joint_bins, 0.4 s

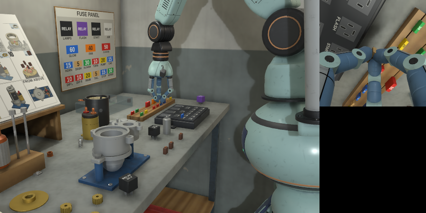R joints 17 29 114 5 29 -22, 415 -135 75, 2 0 -100, 100 1 2, 0, tips 0 -9 145, 5 6 144, -5 6 143. Torso joints 282. Base. Camera -36 836 329, 41 -88 -26, -91 -42 0

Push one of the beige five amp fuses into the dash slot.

134 104 185 138 95 112 80 128 128 128 128 128 128 128 128 128 128 128 128 128
